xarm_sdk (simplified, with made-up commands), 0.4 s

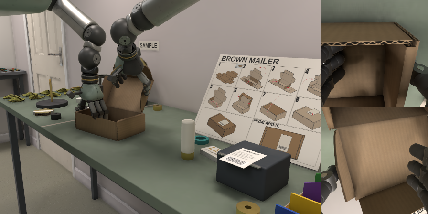R 434 -84 162, 55 34 -76, -16 94 31, 88, tips 0 -54 145, 23 52 146, 0 52 147, -23 52 146. L 369 69 24, 2 7 -100, 13 99 7, 77, tips 0 47 145, 23 -43 147, 0 -47 146, -23 -48 146. Base. Camera -326 -729 322, 80 56 -23, 57 -82 0
right.set_servo_cartesian([434.5, -84.4, 161.6, 157.9, 34.8, 176.4])
right.set_gripper_position(594)
right.move_thumb(0.0, -54.0, 145.1)
right.move_index(23.0, 52.1, 146.4)
right.move_middle(0.0, 51.9, 146.7)
right.move_ring(-23.0, 51.8, 146.2)
left.set_servo_cartesian([368.9, 69.2, 23.8, 175.8, 0.3, 172.6])
left.set_gripper_position(521)
left.move_thumb(0.0, 47.4, 144.9)
left.move_index(23.0, -43.5, 146.5)
left.move_middle(0.0, -47.5, 146.4)
left.move_ring(-23.0, -48.0, 146.5)
base.move(0.0, 0.0, 0.0)

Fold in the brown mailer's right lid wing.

right.set_servo_cartesian([447.8, -59.9, 158.7, 158.9, 34.8, 176.5])
right.set_gripper_position(570)
right.move_thumb(0.0, -50.4, 145.4)
right.move_index(23.0, 52.9, 146.4)
right.move_middle(0.0, 52.5, 146.5)
right.move_ring(-23.0, 52.6, 146.2)
left.set_servo_cartesian([367.6, 70.0, 15.5, 174.2, 0.3, 172.7])
left.set_gripper_position(549)
left.move_thumb(0.0, 47.4, 145.0)
left.move_index(23.0, -56.5, 146.5)
left.move_middle(0.0, -51.5, 146.4)
left.move_ring(-23.0, -44.6, 147.4)
